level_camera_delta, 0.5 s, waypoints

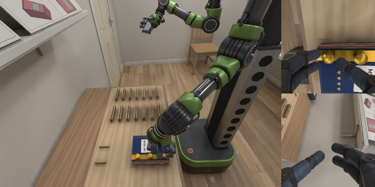R 1 237 993, -70 21 -68, -15 -98 -15, 11, tips 0 -14 145, 12 14 147, -12 14 147. L 51 566 311, 14 99 -1, -98 14 15, 25, tips 0 22 146, 12 -21 146, -12 -21 147. Base. Camera 1452, -4 62 79, 100 7 0

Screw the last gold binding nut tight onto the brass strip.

R500500500t500500500i500500500m500499500 L500508499498442502500t500500500i500499501m500500500 B500500500
